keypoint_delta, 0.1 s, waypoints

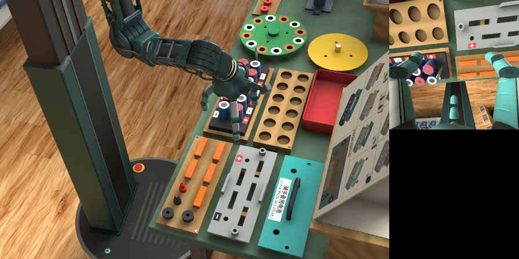R 23 987 949, 0 100 0, -82 0 -57, 136, tips 0 -76 153, 66 38 153, -66 38 153. Base. Camera 1114, -6 74 67, 100 8 0

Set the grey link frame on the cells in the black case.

R506508476514501500485500502t500491499i507504499m493504499 B500500500
